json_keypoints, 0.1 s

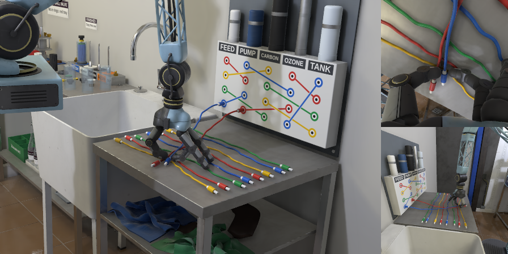R 526 32 859, -2 3 -100, 78 -62 -3, 14, tips 0 -19 156, 30 125 156, 0 19 160, -30 125 157. Base. Camera -33 -1335 1436, 40 87 -30, 91 -40 5
{"arm": {"points": [528.0, 28.6, 978.7, 512.3, 42.7, 859.3, 539.1, 21.4, 858.2], "thumb": [0.0, -19.0, 156.2], "index": [30.3, 125.1, 156.0], "middle": [0.0, 18.6, 159.9], "ring": [-30.3, 124.6, 157.1]}, "base": [0.0, 0.0, 0.000]}

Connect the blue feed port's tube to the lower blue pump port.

{"arm": {"points": [529.0, 28.2, 973.0, 513.8, 41.3, 853.5, 540.0, 20.3, 852.6], "thumb": [0.0, -22.0, 158.2], "index": [30.3, 124.1, 156.9], "middle": [0.0, 14.1, 159.9], "ring": [-30.3, 123.7, 157.1]}, "base": [-0.1, 0.0, 0.000]}
